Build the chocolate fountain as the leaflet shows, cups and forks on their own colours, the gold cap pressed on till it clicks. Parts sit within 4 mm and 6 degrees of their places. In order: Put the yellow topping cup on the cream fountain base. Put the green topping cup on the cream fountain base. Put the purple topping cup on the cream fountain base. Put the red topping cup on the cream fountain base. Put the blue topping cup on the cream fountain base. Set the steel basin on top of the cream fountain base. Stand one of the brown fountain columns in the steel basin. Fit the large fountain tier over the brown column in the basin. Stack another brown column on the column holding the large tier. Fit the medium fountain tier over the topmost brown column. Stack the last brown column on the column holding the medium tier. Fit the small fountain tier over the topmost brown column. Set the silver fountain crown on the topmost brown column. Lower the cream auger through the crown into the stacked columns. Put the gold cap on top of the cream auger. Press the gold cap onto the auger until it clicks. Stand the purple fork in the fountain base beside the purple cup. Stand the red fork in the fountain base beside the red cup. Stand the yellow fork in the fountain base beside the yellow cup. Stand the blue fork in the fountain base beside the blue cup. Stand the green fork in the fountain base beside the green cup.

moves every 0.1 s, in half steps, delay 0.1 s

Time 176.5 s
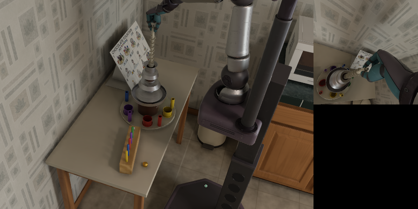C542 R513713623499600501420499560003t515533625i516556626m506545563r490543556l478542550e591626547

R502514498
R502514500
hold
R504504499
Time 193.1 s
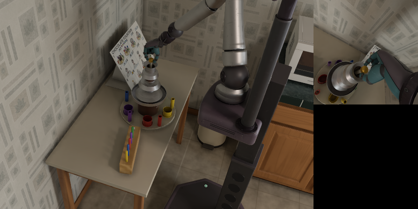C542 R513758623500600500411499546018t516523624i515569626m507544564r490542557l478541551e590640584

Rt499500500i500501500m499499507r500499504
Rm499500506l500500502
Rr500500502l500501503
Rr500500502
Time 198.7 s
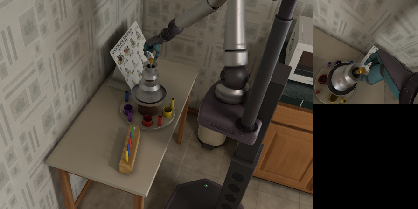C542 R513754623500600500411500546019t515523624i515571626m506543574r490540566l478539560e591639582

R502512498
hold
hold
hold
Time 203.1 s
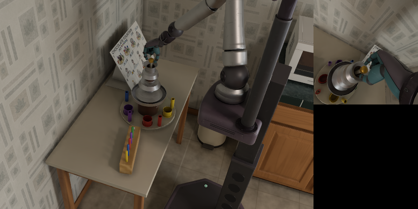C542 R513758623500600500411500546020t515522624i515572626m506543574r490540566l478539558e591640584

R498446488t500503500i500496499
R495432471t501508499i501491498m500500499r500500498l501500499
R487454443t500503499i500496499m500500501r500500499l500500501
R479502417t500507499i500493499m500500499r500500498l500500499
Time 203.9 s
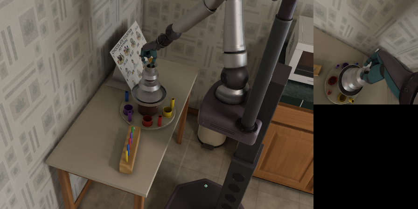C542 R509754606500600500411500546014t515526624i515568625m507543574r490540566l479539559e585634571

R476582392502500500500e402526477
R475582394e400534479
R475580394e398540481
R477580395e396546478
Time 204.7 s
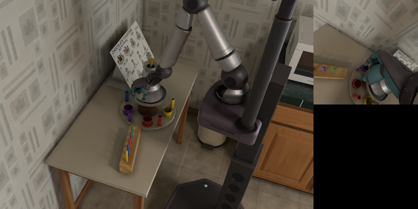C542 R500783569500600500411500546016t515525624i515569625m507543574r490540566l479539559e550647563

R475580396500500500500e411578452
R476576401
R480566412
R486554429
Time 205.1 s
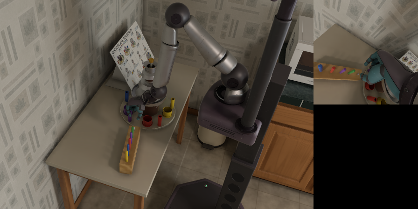C542 R495799549500600501411500546017t515525624i515569625m507543574r490540566l479539559e531663553

R492536452
R496520475
hold
hold
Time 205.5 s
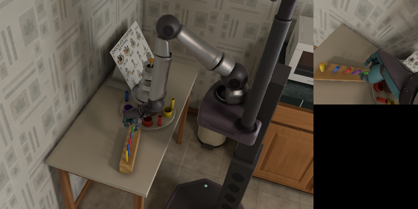C542 R493805541500600501411500546017t515525624i515569625m507543574r490540566l479539559e527668549

hold
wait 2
R504496503
R503496505
hold
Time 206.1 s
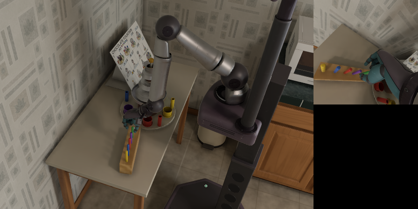C542 R493805541500600500411500546017t515525624i515569625m507543574r490540566l479539559e527668549

hold
hold
R504518501
R504538501
R504552501
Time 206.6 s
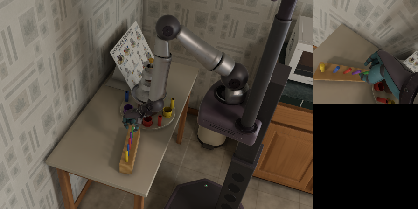C542 R493806541500600500411500546017t515525624i515569625m507543574r490540566l479539559e527668549

R502550500
R502536500
R504520501
hold
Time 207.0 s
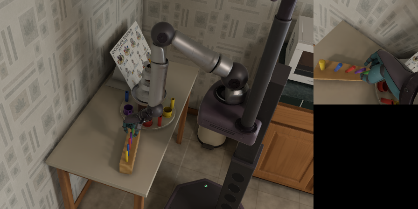C542 R493814541500600500411500546017t515525624i515569625m507543574r490540566l479539559e522677550

hold
hold
Rt500506500i500495500
hold
Ri500495500
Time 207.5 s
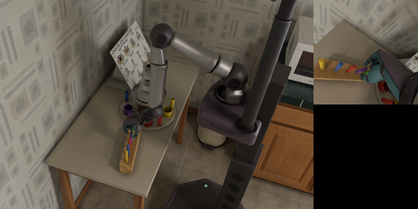C542 R493815541500600500411500546015t515525624i515569625m507543574r490540566l479539559e522678550

Rt500504500i501495500
Rt500504500i501495500
Rt500504500i501495500
Rt500504500i500495500
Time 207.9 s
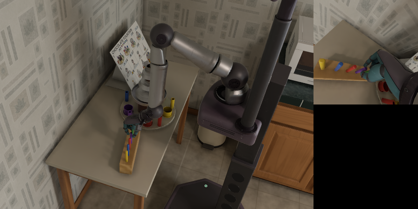C542 R493815541500600500411500546006t515532624i516562625m507543574r490540566l479539559e522678550

Rt500504500i500495500
Rt500505500i500495500
Rt500504499i500496499
Rt500508497i501492497m500500497r500500497l500500498
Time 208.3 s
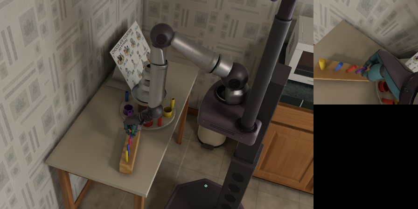C542 R493815541500600500411500546001t515535625i516558626m507543574r490540566l479539559e522678550

Rt501509496i502491496l501500497
Rt501511496i502489496m500500497r500500497
Rt501511497m500500497r500500497l501501497
Rm500500497r500500497
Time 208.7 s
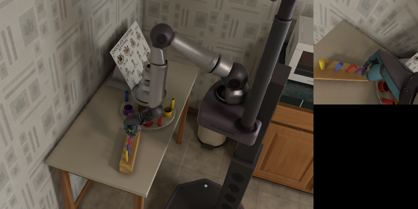C542 R493815541500600500411500546000t515536624i516557625m507543571r490540563l479539557e522678550

Rt501511497m500500497l500500498
Ri502489497m500500497r500500497l500500498
Rt501511497m500500497l500500498
R502496500m500500497r500501497l500501498
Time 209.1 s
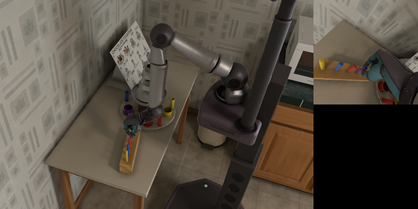C542 R493815541500600500411500546000t515536624i516558626m507543567r490540559l479540554e522678550

R502480500
R502458500m500500497l500501498
R504436501i501488496m500501498r499501499
R504422501
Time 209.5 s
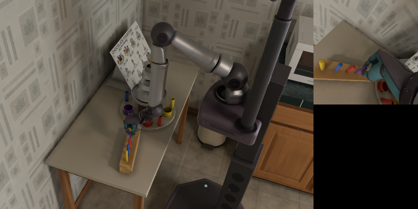C542 R493812541500600500411500546000t515536625i517558626m507544565r490541557l479541552e523675550

R504416501
R499418504m500501499r500501499l500501500
R484430524
R467446549
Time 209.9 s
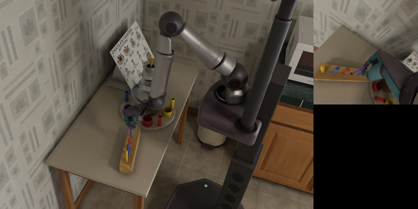C542 R493799541500600500411500546000t515536625i516557626m507545563r490542557l478541551e531662548

R449464577
R437478595e513496545
R439486607502500502500e509506554
R452488618
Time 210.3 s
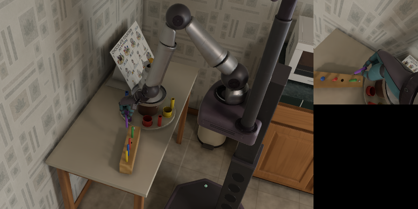C542 R485792552500600500411500546001t515536625i516557626m507545562r490542556l478542551e536656551

R475488622
R499486626501500504500
R526488624
R545490619
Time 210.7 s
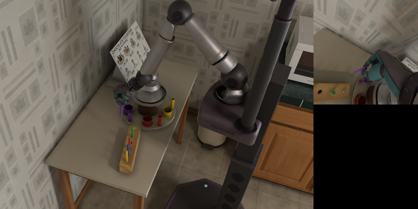C542 R478790572499600501411499546001t515536625i516557626m507545562r490542556l478542551e539657563

R552496610502500502500
R553504596502500502500
R539522567
R524534539
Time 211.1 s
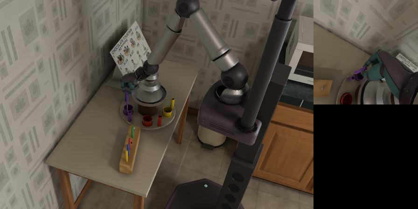C542 R487789594497600502411497546001t515536625i516557626m507545562r490542556l478542551e550658582

R511530516
R503516505
hold
hold
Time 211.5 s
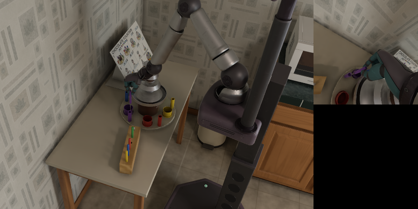C542 R489794597497600502411497546001t515536625i516557626m507545562r490542556l478542551e550662586

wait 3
R502504500500500502500
R502510500499500504500
R502518500
R502520500
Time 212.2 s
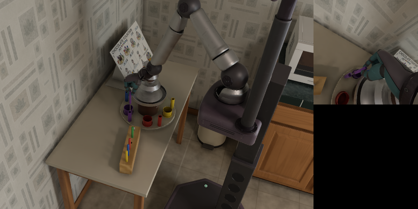C542 R488795597496600502411496546001t515536625i516557626m507545562r490542556l478542551e550664588

R502516500
hold
hold
hold
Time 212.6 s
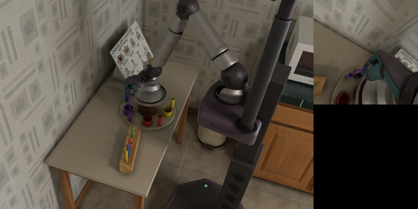C542 R488798597496600502411495546001t515536625i516557626m507545562r490542556l478542551e549665589

hold
hold
R502498498
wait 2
R502516498
R502532498
R502550498
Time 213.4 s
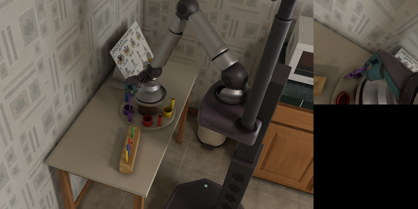C542 R489799597496600502411495546001t515536625i516557626m507545562r490542556l478542551e549666589

R502556500e485554528
R502552500
R502542498
R502534498
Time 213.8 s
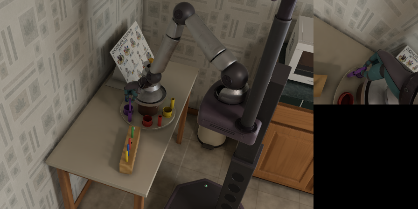C542 R489808597496600502411495546001t515536625i516557626m507545562r490542556l478542551e546674593

R502528500
R502520500
R502510500t501508498i502491497r500501500
Rt500503499i500497499r500501500
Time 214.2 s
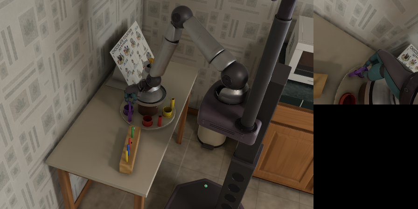C542 R488813597496600502411495546001t515536625i516557626m507545562r490542556l478542551e544680595

Rt500499500i500501500r500499500
Rt500497500i499503500r500499500
Rt500495500i499505500
Rt500491499i499510499m500499505r500498503l501498502
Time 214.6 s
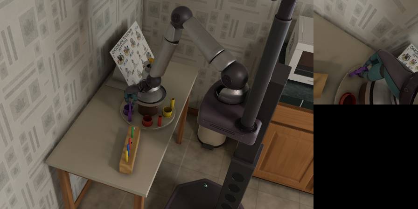C542 R489813597496600502411495546004t515533625i516559626m507545562r490542556l478542551e544680595

Rt500494499i499507499m500499504r500499506l500499503
Rt500497500m500499508r500499506l500499504
Rm499500504r500500503l500499503
Ri500499500m499501504r500500502l501497504
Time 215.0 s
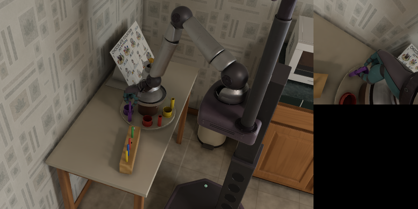C542 R489813597496600502411495546014t515527624i515567625m507544569r490540562l478541555e544680595

Rm500500502r500500502l501498503
Rm500500502
Rm500500502r500500502l500500501
Rm500500502r500500502l500500501
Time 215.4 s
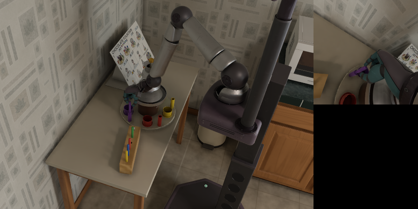C542 R489813597496600502411495546013t515527625i515567625m506544572r490540564l479538558e544680595

Rm500500502
Rm500500502l500501501
hold
hold
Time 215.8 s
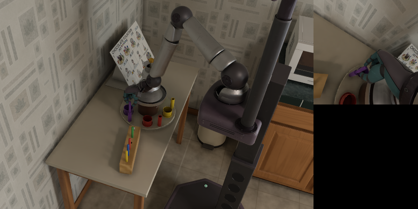C542 R489813597496600502411495546013t515527625i515566625m506544574r490540566l478539559e544680595

R502478500
R500454498
R502424488
R503412468t500497500i500503500
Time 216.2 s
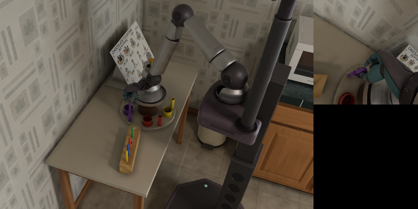C542 R488809597495600502411495546013t515527625i515566625m506544574r490540566l478539559e545677594

R503430432498494498500
R505462397498490498500
R505492373499488496500
R506508365498490498500e453500439
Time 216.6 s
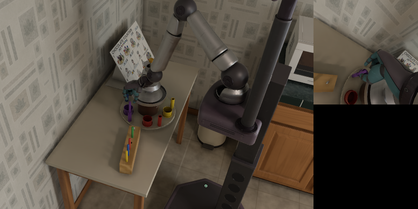C542 R489798584496600501410496543017t515524625i515569625m506544574r490540566l478539559e546665585

R507514363498490498500e449508439
R508516366498490498500e449514439
R508516366501488496500e449516431
R508516366501490496500
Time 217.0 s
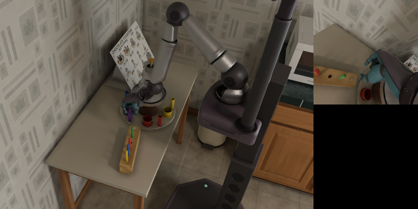C542 R490801561498600500407498537017t515524625i515569625m506544574r490540566l478539559e537666574

R508516369498490498500
R508514380498490498500
R507510400
R505508422500494498500
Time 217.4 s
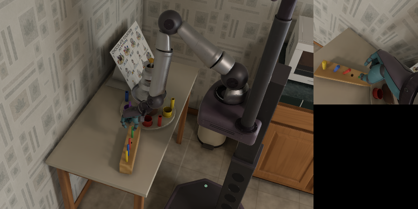C542 R491804537500600500405500531017t515524625i515569625m506544574r490540566l478539559e528669558

R506504454
hold
R503498496
hold
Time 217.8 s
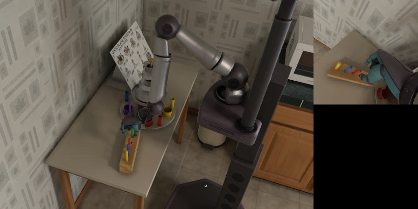C542 R492805531500600500404500530017t515524625i515569625m506544574r490540566l478539559e527670554

hold
R502518500
R502538500498500502500
R504554503
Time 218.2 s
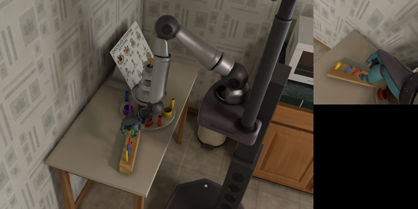C542 R491806531500600500404500530017t515524625i515569625m506544574r490540566l478539559e526671554

R502552502
R504536503
R502520500
hold
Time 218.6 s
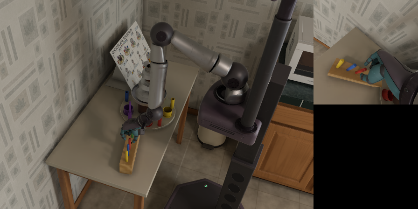C542 R491814531500600499404500530017t515524625i515569625m506544574r490540566l478539559e522679556

hold
hold
Rt500507499i500496500
hold
Rt500506500i500496500
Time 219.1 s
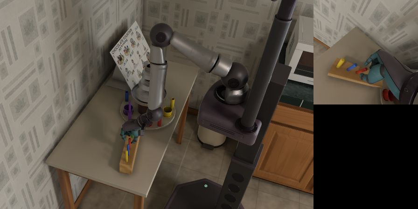C542 R491815531500600499404500530014t515527624i515568625m506544574r490540566l478539559e522681556

Rt500504500i500496500
Ri500496500
Rt500504500i500496500
Rt500504500i500495500
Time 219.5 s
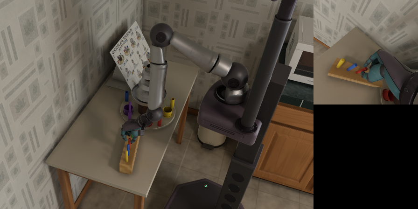C542 R491815531500600499404500530006t515532624i515563625m506544574r490540566l478539559e522681556

Rt500504500i500495500
Rt500504500i501495500
Rt500501500i500499500
Rt501505498i501495498m500500499r500500499l501500499
